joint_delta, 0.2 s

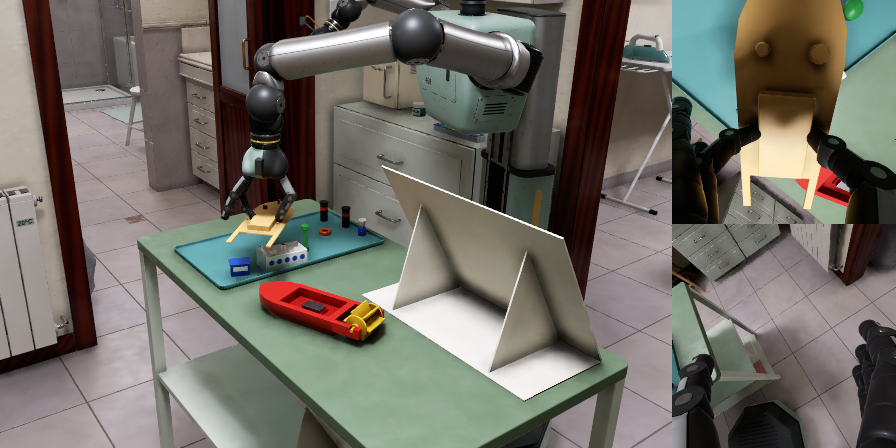R joints 84 126 -56 142 -63 11 -139, 372 -467 302, 68 4 -73, -15 -97 -20, 126, tips 0 -75 145, 23 74 147, 0 74 147, -23 74 147. L joints 110 31 -120 76 -73 20 107, 635 256 133, 3 -1 -100, -88 47 -3, 40, tips 0 30 144, 23 -86 142, 0 -28 146, -23 -79 145. Torso joints 711. Base. Camera 900 1587 654, -28 -88 -37, -95 30 1

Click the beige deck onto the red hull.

R500500501500499500501500 L510553495510486488613485t500478493i500502501m500533487r500500500 B500500500
